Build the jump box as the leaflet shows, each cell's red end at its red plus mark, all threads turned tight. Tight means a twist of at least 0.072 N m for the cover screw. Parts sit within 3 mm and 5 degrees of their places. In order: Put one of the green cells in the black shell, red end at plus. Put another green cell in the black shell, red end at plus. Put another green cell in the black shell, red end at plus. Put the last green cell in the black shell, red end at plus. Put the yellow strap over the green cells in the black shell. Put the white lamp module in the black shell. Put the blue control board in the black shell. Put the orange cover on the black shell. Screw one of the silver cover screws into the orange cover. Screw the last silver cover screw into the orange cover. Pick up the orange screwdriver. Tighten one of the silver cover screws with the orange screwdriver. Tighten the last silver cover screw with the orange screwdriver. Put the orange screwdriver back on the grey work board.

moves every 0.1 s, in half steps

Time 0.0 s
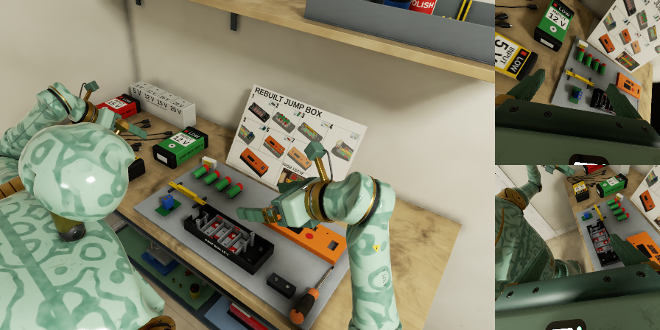C537 R513618379434553554568509573110e555651312 L424641464555569546582465455110e343654442

hold
R498492498e503484484 L498492498e491486494
R496478497e504452460 L496476497e480460488
R497460495e500428449 L495460497e475440485
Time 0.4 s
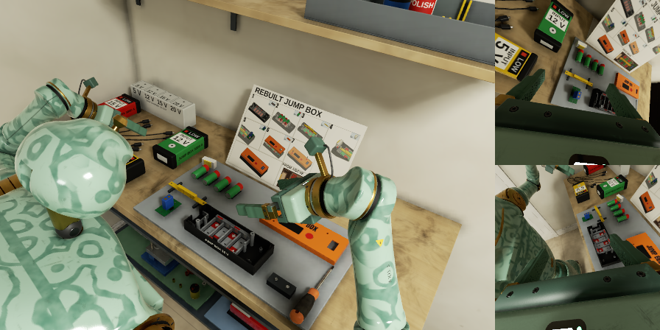C537 R512615379434553554568509573110e556646308 L424638464555569546582465455110e341650441

R497452493e497422456 L497452495e477432485
R500454498e495430464 L500454498e482434488
R504464503e493440472 L502464502e486446489
R504478503e495456476 L502478502e490464490
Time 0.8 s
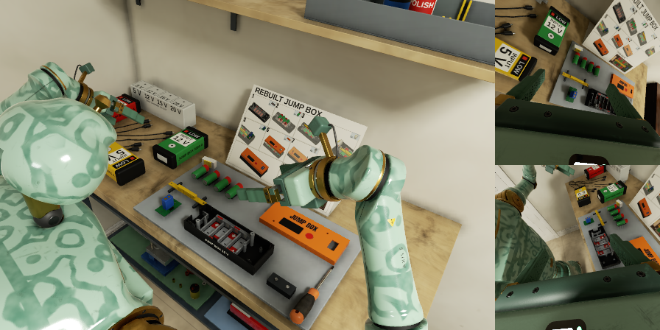C537 R512605379434553554568509573110e555631300 L424629464555569546582465455110e337636438

R502492500e498478487 L502492500
R502500500e501494496
hold
hold
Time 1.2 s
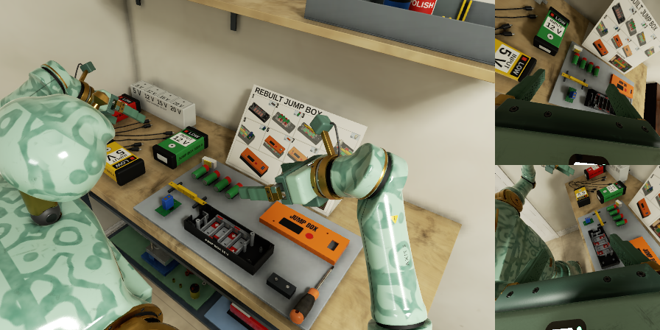C537 R513605379434553554568509573110e555628298 L425629464555569546582465455110e336634438

hold
B501500500
B505500500
L500500500 B511500500
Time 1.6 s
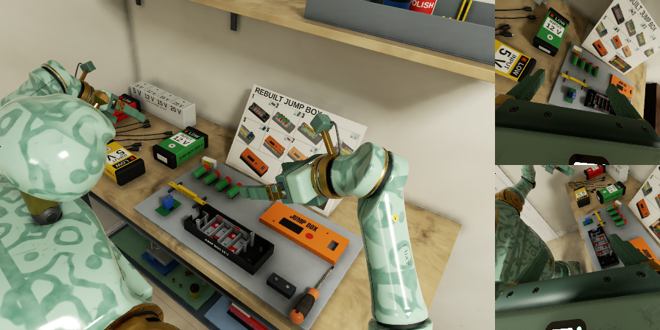C537 R514605380435553554568509573110e555628299 L425628465555569546582465455110e337634438

B516500500
B520500500
B523500500
B523500500
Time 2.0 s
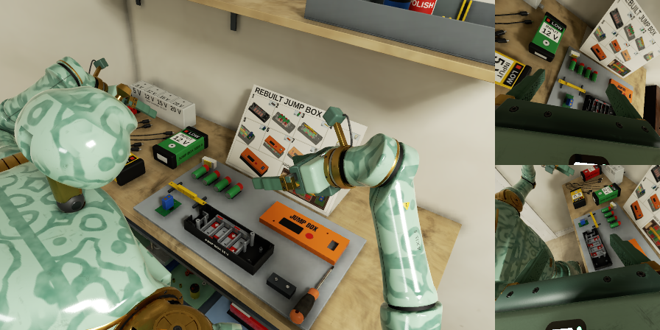C537 R520605387435553554568509573110e561628305 L432628472555569546582465455110e342634445

B521500500
B518500501
B513500501
B506500500
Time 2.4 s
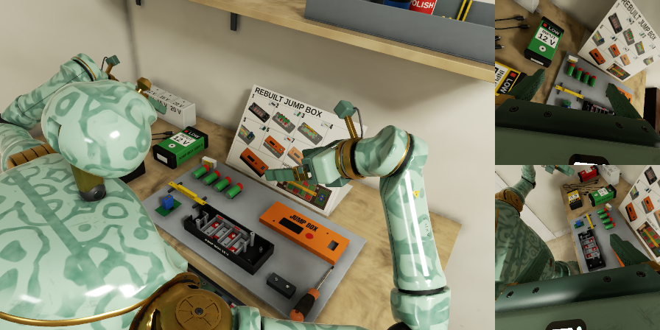C537 R525605393434553554568509573110e566628311 L437629477555569546582465455110e348634450

R496498497
hold
hold
hold
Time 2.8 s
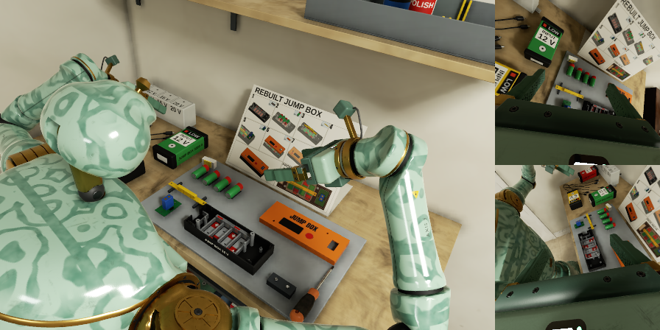C537 R525605392434553554568509573110e567628311 L436628477555569546582465455110e348634450

hold
hold
hold
L500500500
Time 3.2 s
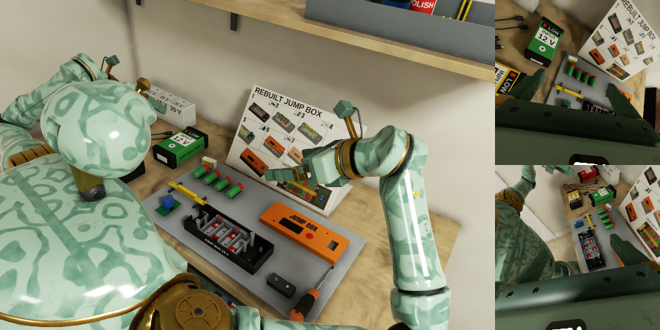C537 R525605392434553554568509573110e567628311 L436628477555569546582465455110e348634450

L500504502498500500500
L500508508492498498500e507512504
L502514513488498498500e511518504
L505520517485498495500e512524502
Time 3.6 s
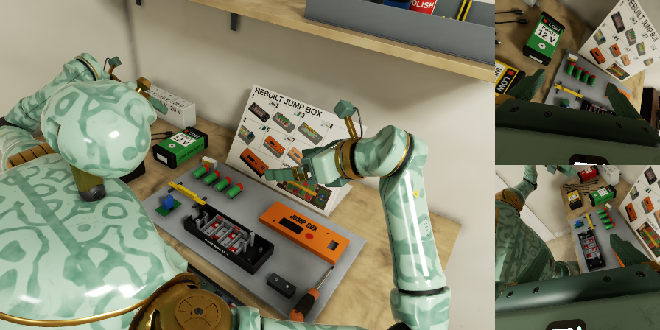C537 R525605392434553554568509573110e567628311 L437631479556571542582461458110e349636451

L511528518481498494500e519532506
L516536520476498495500e528536512
L525542519472500496500e536538515
L536546515470502496500e545540517
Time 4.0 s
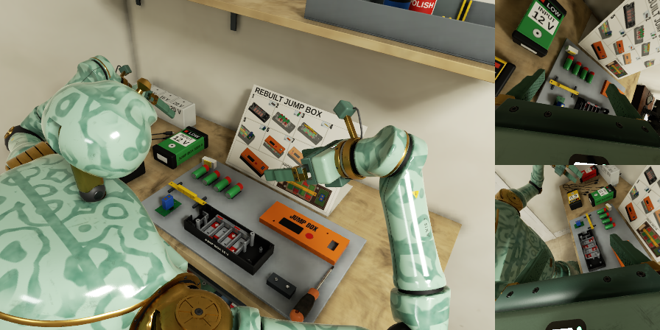C537 R525605392435553554568509573110e567628312 L441640484558576528580450468110e355644453

L549550510470506498500e555540519
L561554502469510500500e567536524
L573556494471514504500e574530527
L584554487474518507500e584522529
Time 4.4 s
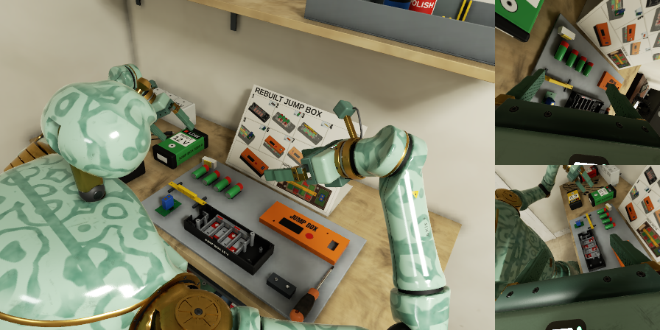C537 R525605392435553554568509573110e567628311 L456652484558581504579445473110e369652458

L593548476478520510500
L597542467481522514500
L595536462486524518500e599488526
L590530459494526521500e598476522
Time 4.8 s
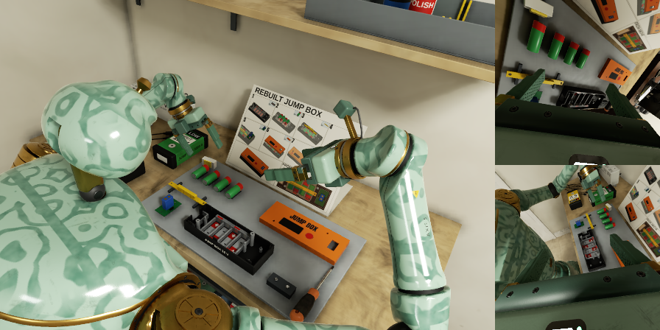C537 R525605392435553554568509573110e567628312 L477662477547587483580450466110e391652465

L582526459500526522500e596466518
L573520464505522524500e591458514
L563514470509520526500e586452509
L551510480513518525500e578448506
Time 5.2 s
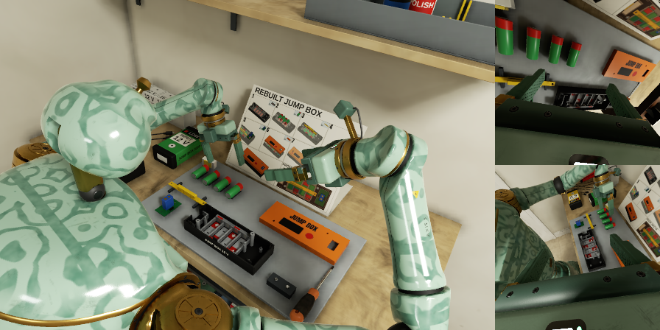C537 R525605392435553554568509573110e567628311 L493667470525595480581468451110e411643468

L539504488518514524500e567446501
L529500496520510522500e558446497
L522494500518508520500e550450494
L517492506517506518500e540458492
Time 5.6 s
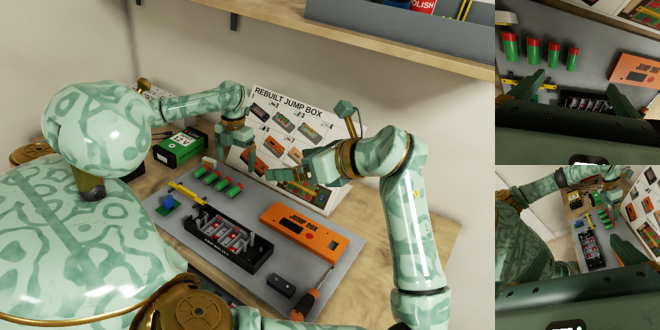C537 R525605392434553554568509573110e567628312 L499666469507599492580489442110e425631467

L513492509516504513500e532464492
L506492509513502509500e522472494
L503492507509500506500e513482497
L500496502505500503500
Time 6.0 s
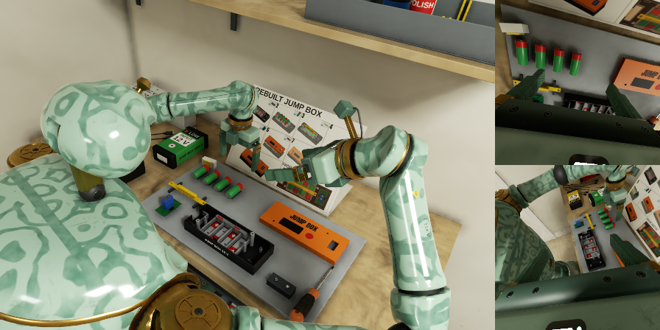C537 R525605392434553554568509573110e567628311 L501665471500600500580500440110e430625466

L500498500
hold
hold
hold
hold
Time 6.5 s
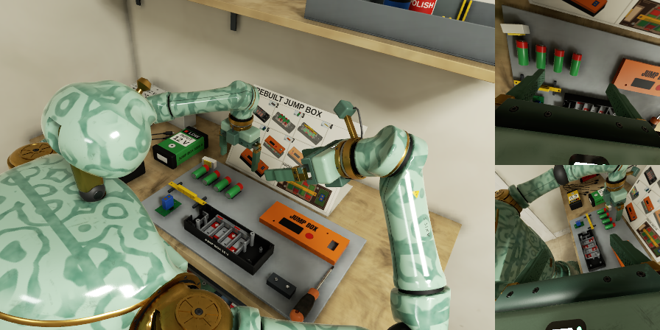C537 R525605392434553554568509573110e567628311 L501665471500600500580500440110e431625466

L500506500
L498516500
L498538498
L500560498500500500460
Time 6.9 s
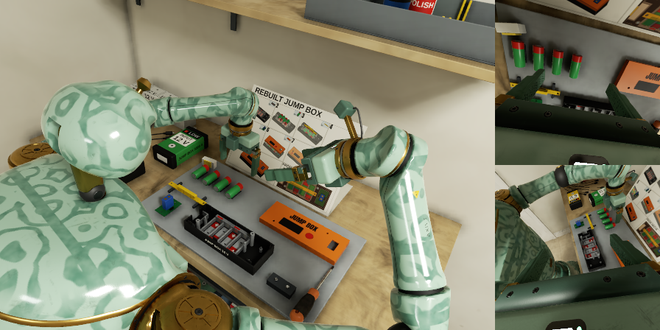C537 R525605392434553554568509573110e567628311 L501672471500600500580500440110e430628466

L500568498498502500460
L500564498498502500460
L498544498500500498460
L498522500500500498467
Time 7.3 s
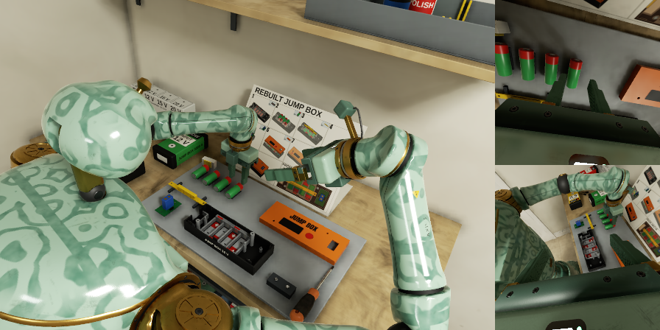C537 R525605392434553554568509573110e567628311 L501683471500600499580500440035e430636465

L498508500500500500500
hold
hold
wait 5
L500498502
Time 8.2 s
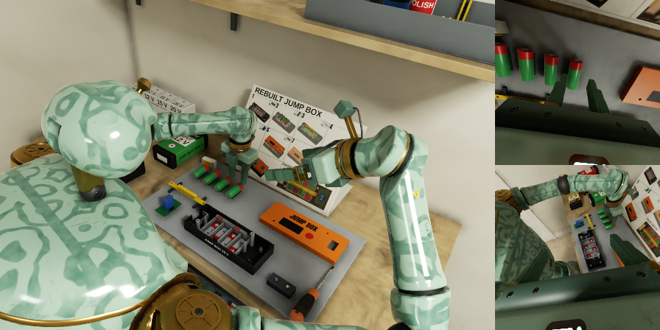C537 R525605392434553554568509573110e567628311 L501684471500600499580500440035e430637465

L499498504
L498498508502498500500
L500500512502496500500
L500506510
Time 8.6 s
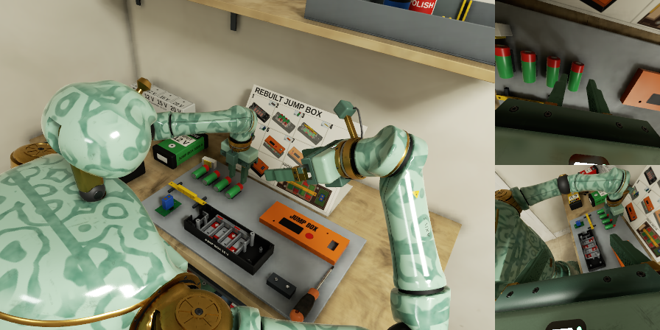C537 R525605392434553554568509573110e567628311 L501684473500600500581500441035e430637465

L499514504
L500526502
L500536500
L500538500
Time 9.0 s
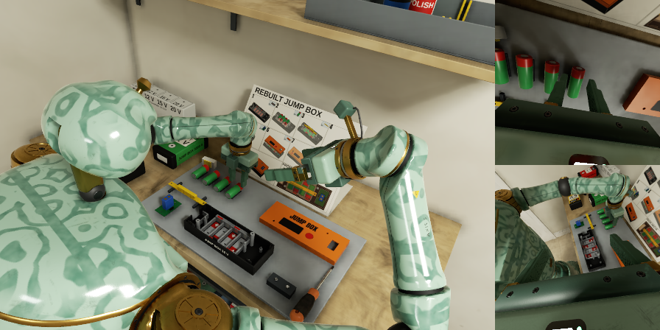C537 R525605392434553554568509573110e567628311 L501690473499600500581501441035e430640464

L500532500
L498520500
L498508500
hold
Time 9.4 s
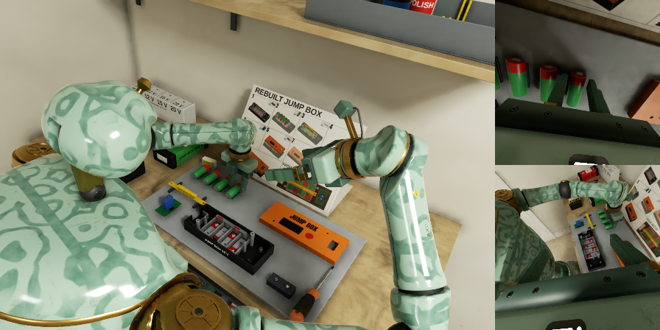C537 R525605392434553554568509573110e567628311 L501695473500600500581501441035e430643463

hold
L500498498500500498482
hold
hold
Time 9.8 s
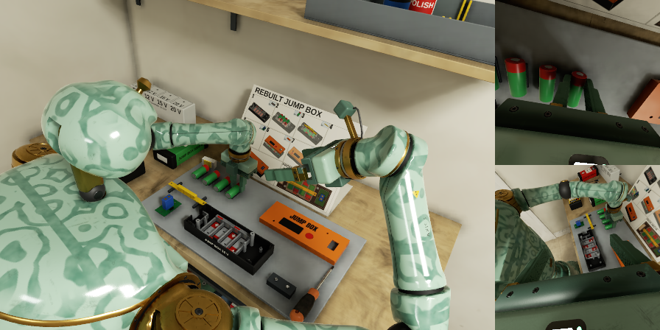C537 R525605392434553554568509573110e567628312 L501695473500600500581500441025e429643463

hold
hold
L498500500500500500490
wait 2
L500498500
hold
L500494500
L498486498
L498472498
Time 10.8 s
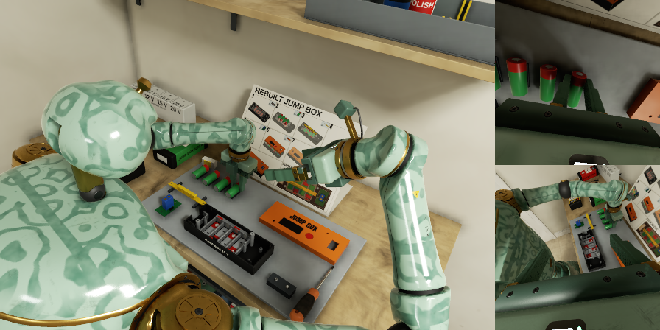C537 R525605392434553554568509573110e567628311 L501694473500600501581500441025e429643463

L497458495
L490450478
L481454453
L469468422
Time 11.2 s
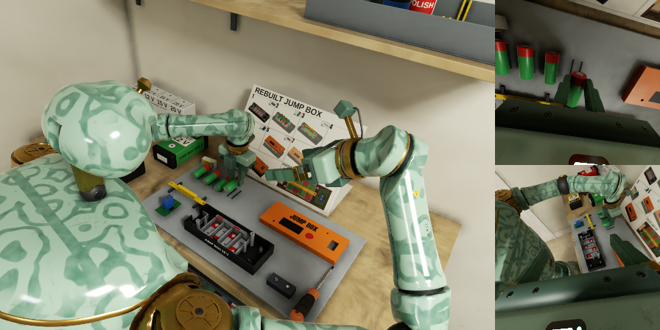C537 R525605392434553554568509573110e567628311 L499684468501600501581500441025e427638466

L460484396
L456498385
L454508385
L460510398498502502500
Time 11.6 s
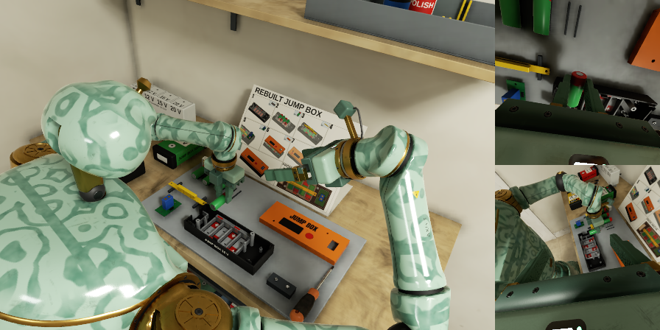C537 R525605392434553554568509573110e567628311 L490683445501600501581500441025e422636468

L469510420
L481506451
L492500478
hold
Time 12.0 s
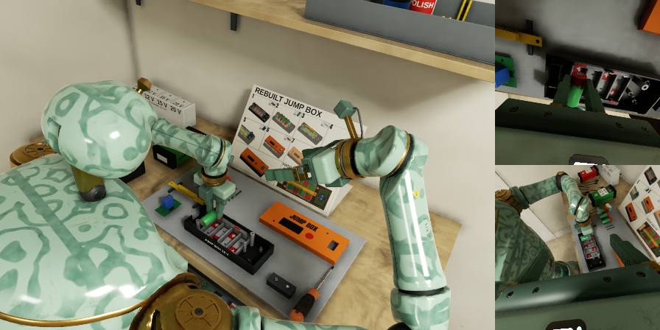C537 R525605392434553554568509573110e567628312 L486684433500600501580500440025e423636467

hold
hold
L500500498
L502502498500498500500
L502506498
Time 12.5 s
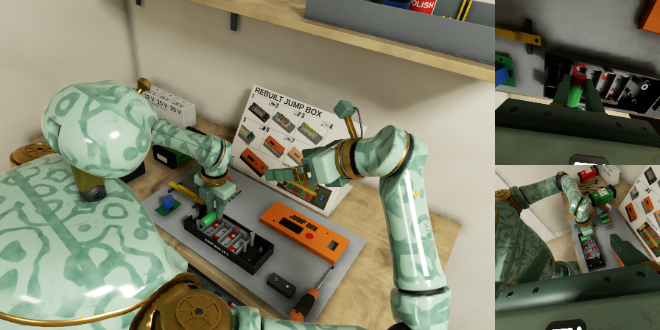C537 R525605392434553554568509573110e567628312 L486685433500600500581500441025e424636467

L502512498498498500500
L500518498
L500522500
L500520500
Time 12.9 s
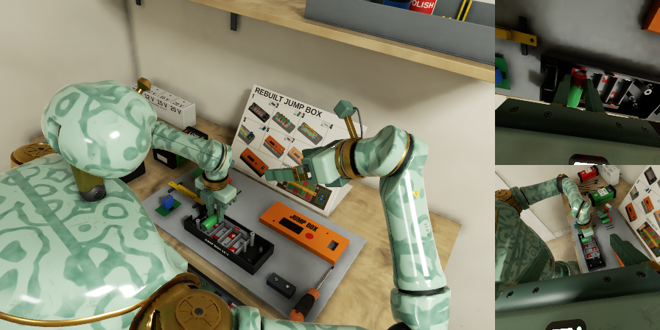C537 R525605392434553554568509573110e567628311 L487689433500600500581500441025e423639466

L500516500
hold
L498502500
hold
hold
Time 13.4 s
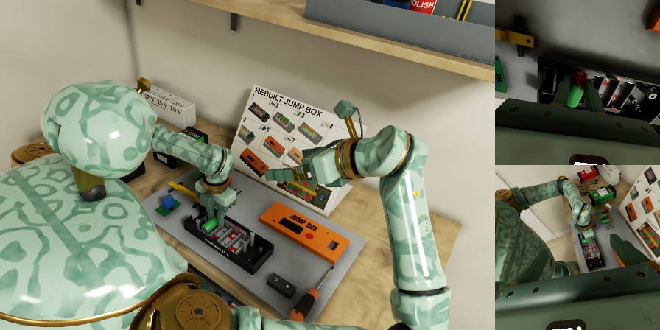C537 R525605392434553554568509573110e567628311 L487691433500600500581499441025e423641466

L498500500500500500510
L498500500500500500506
hold
L500496498
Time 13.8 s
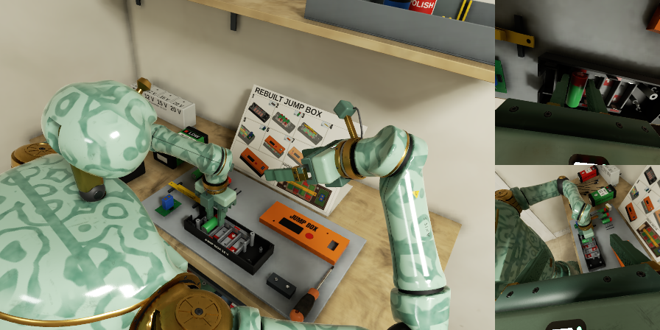C537 R525605392434553554568509573110e567628311 L487691433500600499581499441031e423641466

L500490498
L500482500
L496476497
L492480490
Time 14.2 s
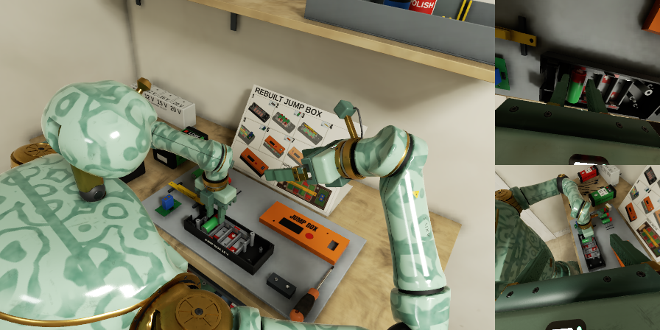C537 R525605392434553554568509573110e567628311 L487688433500600499581499441031e423638467

L487488485500500500481
L487494485
L490498488
L495502493
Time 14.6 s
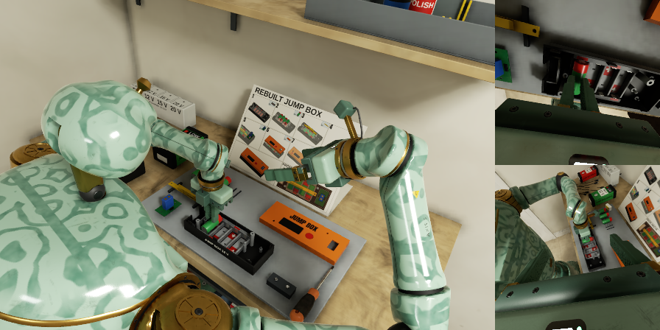C537 R525605392434553554568509573110e567628311 L484686430501600500581499441012e423637467

L498506498
L500514500
L500520500
L498520500
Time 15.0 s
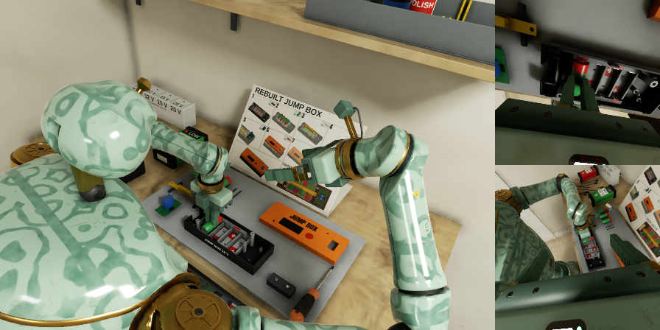C537 R525605392434553554568509573110e567628311 L484688429501600500581499442012e423638467

L498520500e497522495
L498520500
L498518500
L498514500
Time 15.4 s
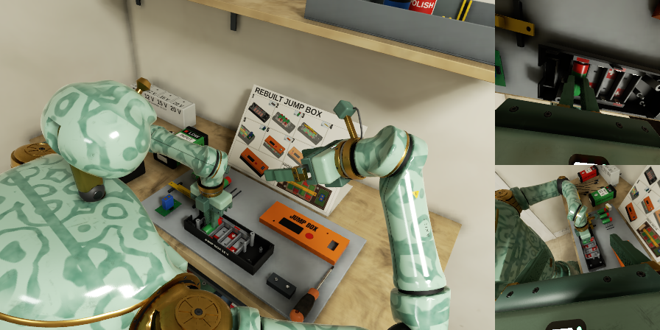C537 R525605392434553554568509573110e567628311 L484691429501600500581499442012e422641466

L498514500
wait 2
L498508500
L498500500
L498478500
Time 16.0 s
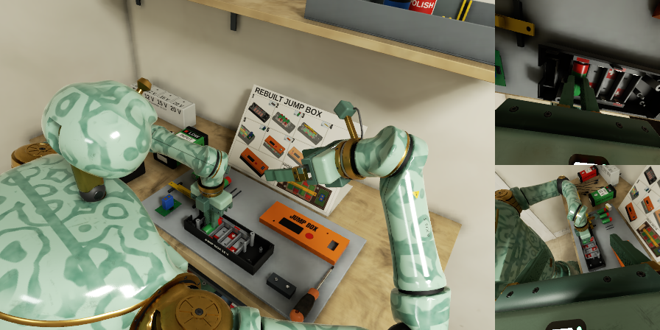C537 R525605392434553554568509573110e567628311 L484690429500600499581500441012e422641466

L499454504
L501440525
L504442550
L510460582
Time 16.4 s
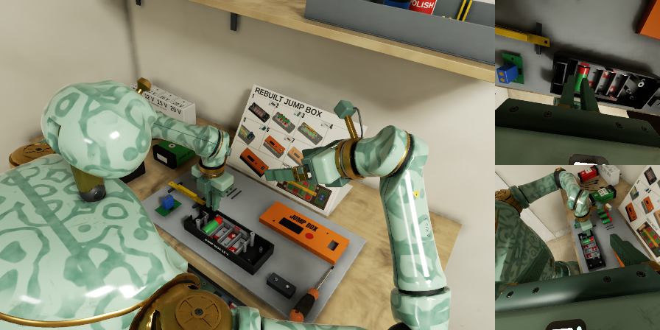C537 R525605392434553554568509573110e567628312 L485678437501600499581499441012e421632469

L513480607500502500523
L512492621
L514502623502502500500
L513516617502502500500
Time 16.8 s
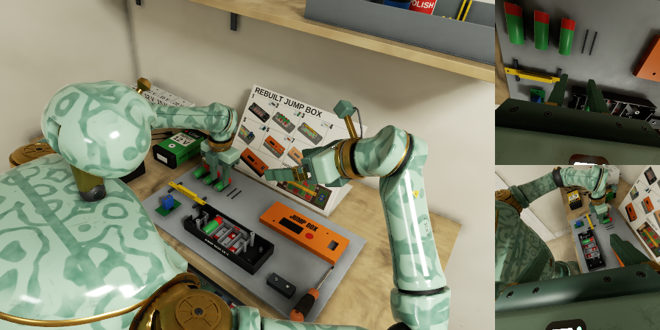C537 R525605392435553554568509573110e567628311 L488677464500600499580499440035e417632470

L512528602
L508538571
L504544540
L501536515
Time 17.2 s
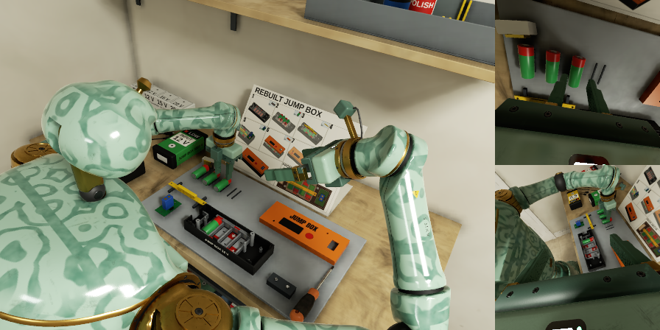C537 R525605392435553554568509573110e567628311 L489686477500600499580499440035e418637468

L502522502
L500510500
hold
hold
hold
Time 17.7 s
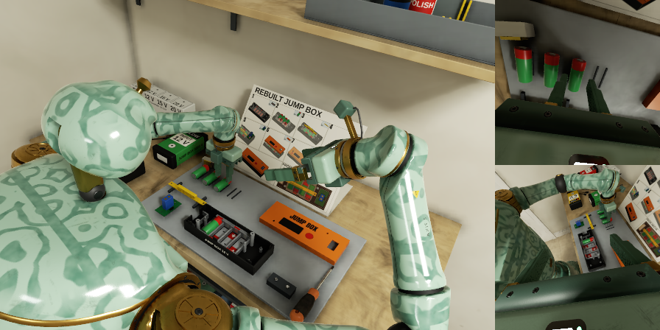C537 R525605392434553554568509573110e567628311 L489688478500600500580499440035e418639468

L498502498
L498506500
L496514499e499516496
L496522499500498500500
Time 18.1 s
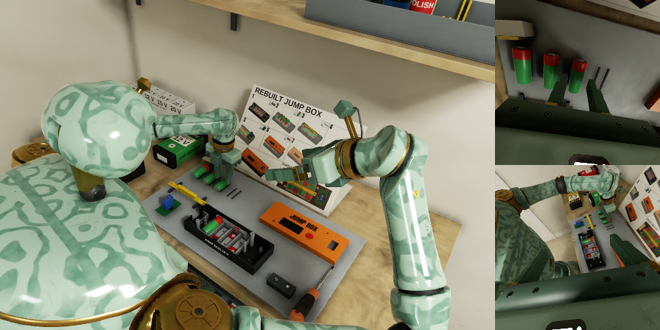C537 R525605392434553554568509573110e567628311 L489690478500600500580500440035e417641468

L498526500
L500524498
L500516498
L498508500
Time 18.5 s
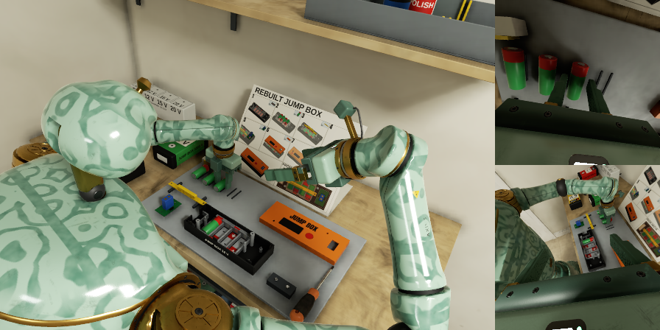C537 R525605392434553554568509573110e567628311 L488695477500600500581500441035e417644467

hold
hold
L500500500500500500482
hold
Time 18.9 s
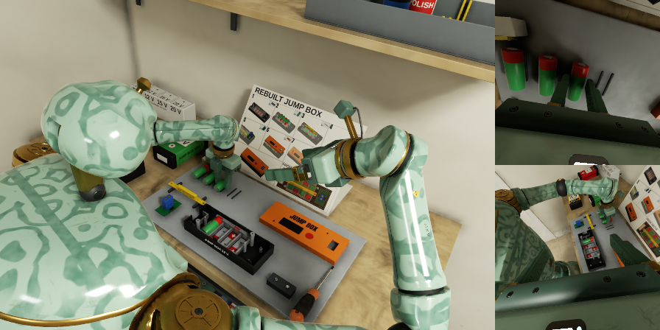C537 R525605392434553554568509573110e567628311 L488695478500600500581500441025e417644466

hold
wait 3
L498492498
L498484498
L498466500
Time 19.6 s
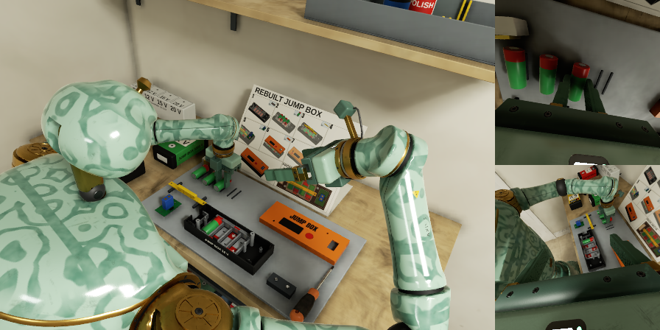C537 R525605392434553554568509573110e567628311 L488694477500600500581500441025e417644467

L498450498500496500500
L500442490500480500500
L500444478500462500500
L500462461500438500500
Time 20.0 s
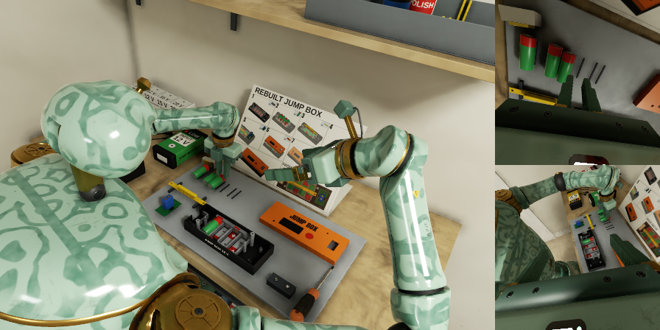C537 R525605392434553554568509573110e567628311 L489682475501600500589499454017e417636469

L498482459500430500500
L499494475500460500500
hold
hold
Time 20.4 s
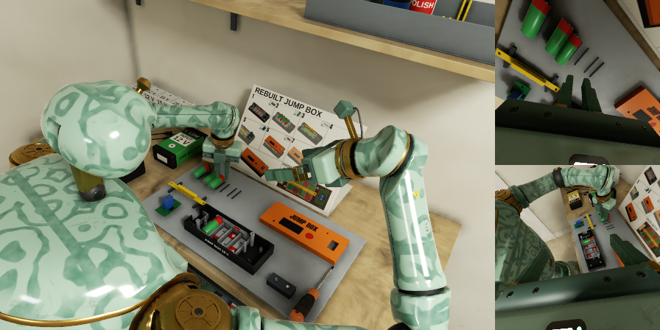C537 R525605392434553554568509573110e567628311 L489680469501600500599500484017e417632470

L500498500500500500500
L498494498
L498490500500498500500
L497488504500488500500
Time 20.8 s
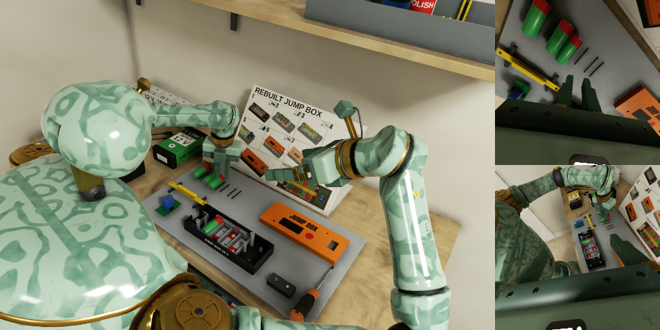C537 R525605392434553554568509573110e567628311 L489679469501600500599500484017e417632470

L494488509500472500500
L488494518500446500500
L485498525500422500540
L484502529500408500540
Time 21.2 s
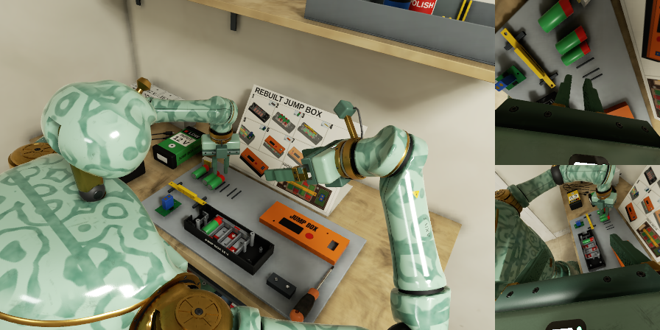C537 R525605392434553554568509573110e567628311 L487678473500600500597500524037e415628471

L482508529500406500540
L485522525500416500521
L487534522500432500500
L491538513500460500500
